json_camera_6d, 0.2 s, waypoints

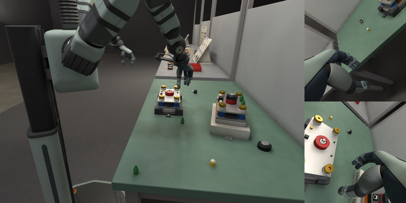R 137 -75 850, -1 93 37, 61 -29 74, 56, tips 13 5 105, 20 74 106, 6 73 106, -9 34 56. L -165 -257 1277, 0 93 36, -100 1 -2, 37, tips 12 -15 105, 20 -64 105, 5 -64 105, -8 -34 55. Base. Camera 1248, 1 -93 -37
{"right": {"position": [0.137, -0.075, 0.850], "rotation": [-0.792, -0.233, 0.564, 0.611, -0.292, 0.736], "gripper": 0.056, "thumb": [0.013, 0.005, 0.105], "index": [0.020, 0.074, 0.106], "middle": [0.006, 0.073, 0.106], "ring": [-0.009, 0.034, 0.056]}, "left": {"position": [-0.165, -0.257, 1.277], "rotation": [0.026, 0.365, -0.931, -1.000, 0.009, -0.024], "gripper": 0.037, "thumb": [0.012, -0.015, 0.105], "index": [0.020, -0.064, 0.105], "middle": [0.005, -0.064, 0.105], "ring": [-0.008, -0.034, 0.055]}, "base": [0.000, 0.000, 0.000]}

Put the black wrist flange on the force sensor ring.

{"right": {"position": [0.161, -0.060, 0.802], "rotation": [-0.751, -0.247, 0.613, 0.661, -0.269, 0.701], "gripper": 0.056, "thumb": [0.013, 0.005, 0.105], "index": [0.020, 0.074, 0.105], "middle": [0.006, 0.073, 0.106], "ring": [-0.009, 0.034, 0.055]}, "left": {"position": [-0.165, -0.257, 1.277], "rotation": [0.026, 0.365, -0.931, -1.000, 0.010, -0.025], "gripper": 0.037, "thumb": [0.012, -0.014, 0.105], "index": [0.020, -0.064, 0.105], "middle": [0.005, -0.064, 0.105], "ring": [-0.008, -0.034, 0.054]}, "base": [0.000, 0.000, 0.000]}
